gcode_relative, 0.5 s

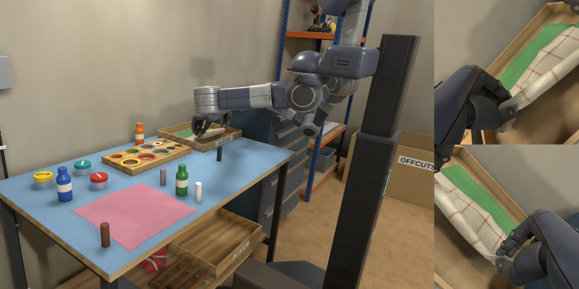R 622 -175 63, 25 0 -97, 94 24 24, 3, tips 15 34 123, 21 47 124, 4 55 124, -12 47 122, -28 49 109. L 625 5 58, 25 0 -97, -94 24 -24, 0, tips 15 -43 125, 20 -56 125, 3 -51 126, -12 -47 122, -27 -49 110. Base. Camera -238 1110 501, 54 -78 -33, -81 -59 7

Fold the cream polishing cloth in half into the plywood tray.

T1 G91 G1 X-18.1 Y-0.3 Z-13.8 A-0.1 B2.0 C0.4 S0.0
T2 G91 G1 X-15.9 Y0.2 Z-11.2 A-0.2 B1.8 C0.0 S0.0
